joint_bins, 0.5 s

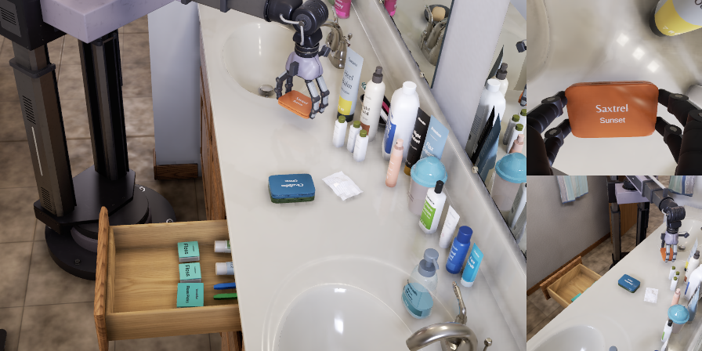R joints -8 92 92 0 -90 13, 707 93 874, 0 0 -100, 100 -9 0, 97, tips 18 -59 148, 18 54 147, -18 54 147, -18 -58 147. Torso joints 790. Camera 1509 -1216 1921, -43 63 -65, 79 60 5

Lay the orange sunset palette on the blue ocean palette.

159 138 138 128 128 31 166 128 128 128 128 128 128 128 128 128 128 128 128 128
